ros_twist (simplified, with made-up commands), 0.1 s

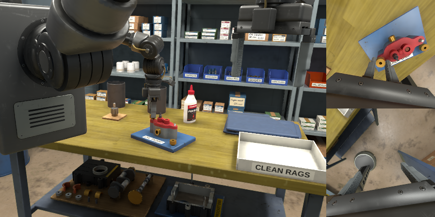R 328 -482 1347, 0 0 -100, 0 -100 0, 110. L 606 115 1073, 0 0 -100, -57 -82 0, 26. Camera -160 -701 1422, 68 67 -28, 71 -71 3

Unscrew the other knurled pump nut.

right_twist: {linear: {x: 0.000, y: 0.000, z: 0.000}, angular: {x: 0.00, y: 0.00, z: 0.00}}
right_gripper: {position: 0.110}
left_twist: {linear: {x: 0.000, y: 0.000, z: 0.000}, angular: {x: 0.01, y: 0.00, z: 2.06}}
left_gripper: {position: 0.000}
